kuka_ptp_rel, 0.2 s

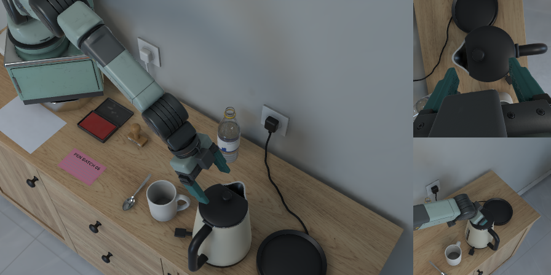R joints -24 53 16 63 0 39 -16, 585 385 268, 25 40 -88, 74 -67 -10, 80. Camera 1202 280 1309, -58 9 -81, 15 99 0

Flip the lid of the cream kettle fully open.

PTP_REL {A1 1.83, A2 -0.81, A3 2.43, A4 6.28, A5 0.99, A6 -11.64, A7 -2.31}
GRIP(73.2)
